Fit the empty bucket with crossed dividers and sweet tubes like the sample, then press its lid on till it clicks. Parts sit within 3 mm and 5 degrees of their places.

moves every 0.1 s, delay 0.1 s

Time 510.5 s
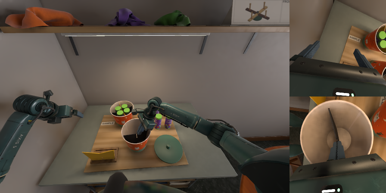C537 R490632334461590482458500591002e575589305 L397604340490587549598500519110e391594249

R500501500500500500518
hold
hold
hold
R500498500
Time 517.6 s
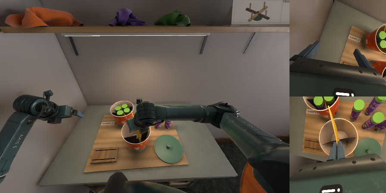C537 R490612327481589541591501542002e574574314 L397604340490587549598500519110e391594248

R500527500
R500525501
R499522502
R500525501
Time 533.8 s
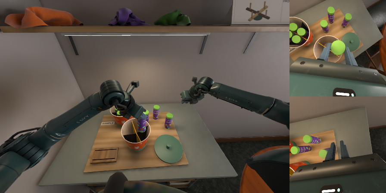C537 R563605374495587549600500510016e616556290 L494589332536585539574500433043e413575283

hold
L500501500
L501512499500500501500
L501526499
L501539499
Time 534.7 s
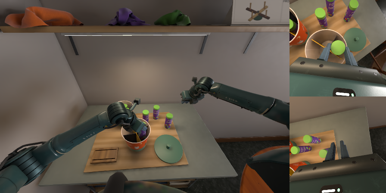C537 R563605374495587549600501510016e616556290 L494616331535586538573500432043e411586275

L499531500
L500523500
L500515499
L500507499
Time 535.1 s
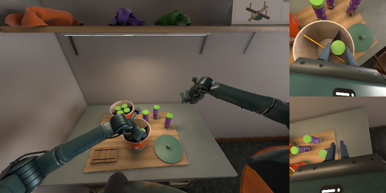C537 R563605374495587549600500510016e616556290 L494627331535586538573501432043e411590272

hold
hold
hold
R500500500500500500540 L500501500500500501510
R500500500500500500540
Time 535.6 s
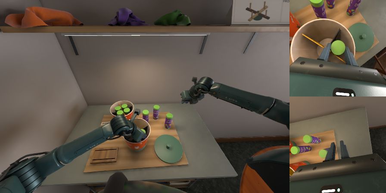C537 R563605374495587549600500510020e616556291 L494627331534585539573501432045e411591272

R500500500500500500540
R500500500500500500540
hold
hold
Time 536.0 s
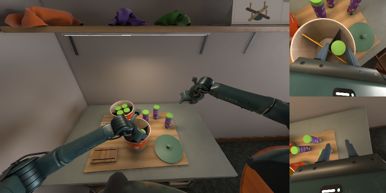C537 R563605374495587549600500510056e616556290 L494627331534586539573501432053e411591272

hold
hold
R494501501500498500500 L500493500
R484504504500494500500 L500481500
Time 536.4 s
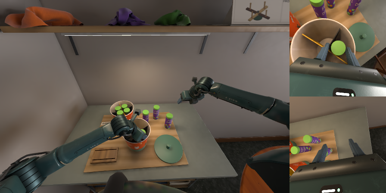C537 R563605374495587549599500510069e616556290 L494627331534586539573501432053e411591272

R472507507500489500500 L496471502500499500500
R461510510500485500500e481506521 L489466504500497500500
R455511511500483499500e477508523 L476472506500493500500
R452511512500482500500 L460485510499488500500
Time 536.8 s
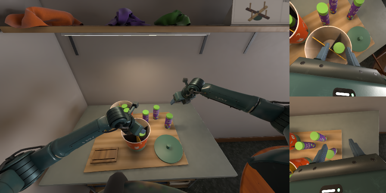C537 R550609377486587547596500528069e611559296 L490614332533585540576501434053e410587275

R453512511499482500500 L450495512499485500500
R454511511499482500500 L447498513499484500500
R458509509500484500500 L446499513499484500500
R467508507500487500500 L447500513499484500500
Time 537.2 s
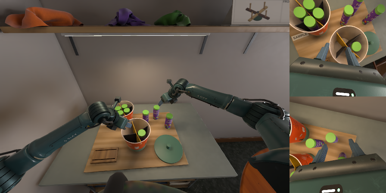C537 R528614382473588540584500555069e596564308 L466612338522586546590500456053e397583268

R479507505500492500500 L447500512500484501500
R492507502 L447500512500484501500
R499506500 L446499512499484500500
R501504500500500500500 L447499512499485500500
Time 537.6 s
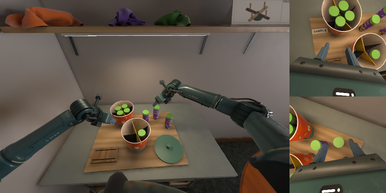C537 R522617383471588538580500561069e591566310 L443611343511587549598500478053e389581261

L453500511500486501500
L463500509500489501500
L477501505500493500500
L490504502500497500500
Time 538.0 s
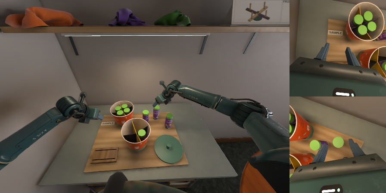C537 R522617384471588538579500561069e591566310 L426611347502587550600501494053e385579258

R500500500 L499506500
L501504500
hold
hold
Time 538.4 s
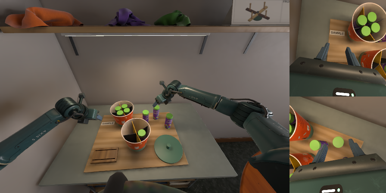C537 R522617384471588538580500561069e591566310 L426613347502587550600501495053e385579257

R498511502
R496522504
R497526504500499500500
R499522502
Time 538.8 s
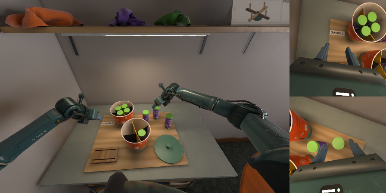C537 R521623385470588538579500561069e590568310 L426613347502587550600501495053e385579257

R499513500 L500500500
hold
hold
hold
R501500500500500500471
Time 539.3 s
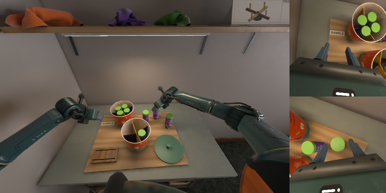C537 R521628385470588538579500561069e588570310 L426613347502587550600501495053e385579257

hold
hold
hold
hold
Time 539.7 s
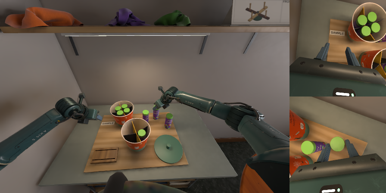C537 R521628385470588538579500561044e588570310 L426613347502587550600501495053e385579257

hold
R500493500
R500482500
R499468500500496500500
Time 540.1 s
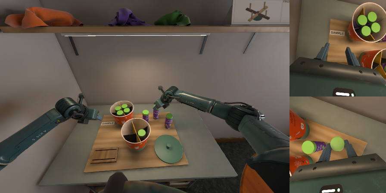C537 R521625385470588538579500561043e589569310 L426613347502587550600501495053e385579257

R498458499500491500500 L500500500
R496452496500487500500
R495451492500485500500
R491452486500484500500
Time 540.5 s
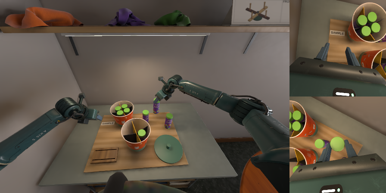C537 R520605383464588532567500574043e591562311 L426613347502587550600501495053e385579257

R487457480500483500500
R482464473500483500500
R478471467500483500500
R476480462500483500500
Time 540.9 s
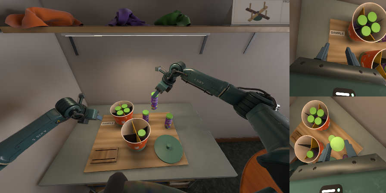C537 R512589372458588522546500589043e592556312 L426613347502587550600501495053e385579257

R474488458499484500500
R473495457499485500500e497499502
R471499456500486501500e497499502
R472501456500487501500
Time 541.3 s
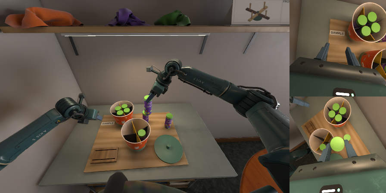C537 R502586355454588513527500596043e591556313 L426613347502587550600501495053e385579257

R473501455499487500500
R473502455499487500500
R473503457500487500500
R476502462500488500500
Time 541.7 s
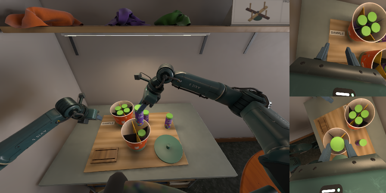C537 R489587334452588502506500600043e586557315 L426613347502587550600501495053e385579257

R481501469500491500500
R488502480500495500500
R495505492
R499506499
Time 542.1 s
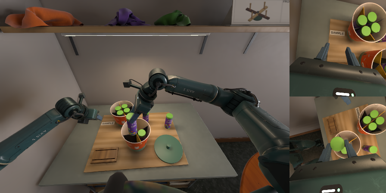C537 R483588324452588498497500600043e582558317 L426613347502587550600501495053e385579257

R500504501
hold
R501500500500499500500
hold
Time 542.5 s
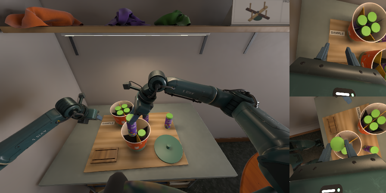C537 R484589325452588498496500600043e582559317 L426613347502587550600501495053e385579257

R500500500
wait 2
R500512500
R500526499
R500540500
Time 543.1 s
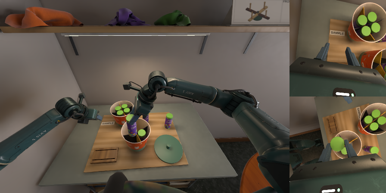C537 R483593325452588498496501600043e582562316 L426613347502587550600501495053e385579257

R500547500
R501549501
R501545502
R501539502
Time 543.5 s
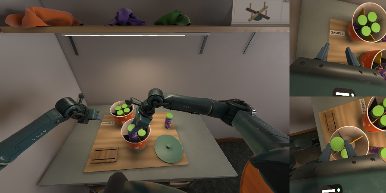C537 R484613325452588497496501600043e583571312 L426613347502587550600501495053e385579257

R500531501
R500522500
R500514500
R500507499
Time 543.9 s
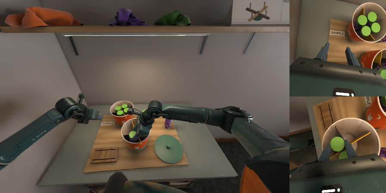C537 R484625325452588497496501600043e583575310 L426613347502587550600501495053e385579257

R500502500
hold
R500500500
R500500500500500500510 L500500500500500500515
R500500500500500500509
